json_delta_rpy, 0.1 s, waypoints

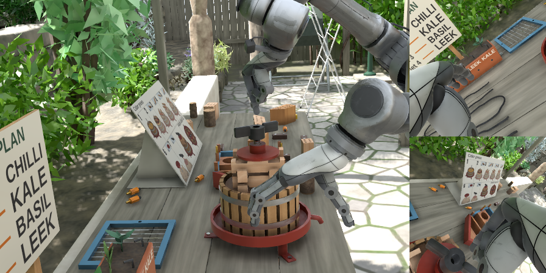R 573 40 315, 0 0 -100, 27 -96 0, 0, tips 23 48 87, 19 52 135, 6 48 80, -11 43 72. L 587 389 203, 3 -1 -100, -96 27 -3, 104, tips 7 27 126, 25 -129 125, 7 -129 125, -12 -129 121. Base. Camera 833 1143 602, -11 -95 -29, -99 14 -7

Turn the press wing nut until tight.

{"right": {"position": {"x": -2.4, "y": -12.2, "z": -10.2}, "rotation": {"roll": 0.2, "pitch": 0.6, "yaw": 0.0}, "thumb": {"thumb_x": 0.2, "thumb_y": 0.5, "thumb_z": 0.4}, "index": {"index_x": 0.0, "index_y": -0.9, "index_z": -0.1}, "middle": {"middle_x": 0.0, "middle_y": 0.0, "middle_z": -0.4}, "ring": {"ring_x": -0.1, "ring_y": -0.1, "ring_z": -0.4}}, "left": {"position": {"x": -0.1, "y": 0.1, "z": 0.0}, "rotation": {"roll": 0.0, "pitch": -0.1, "yaw": 0.0}, "thumb": {"thumb_x": 0.4, "thumb_y": -0.7, "thumb_z": 0.3}, "middle": {"middle_x": 0.0, "middle_y": 0.1, "middle_z": 0.3}, "ring": {"ring_x": 0.0, "ring_y": -1.9, "ring_z": 0.0}}}
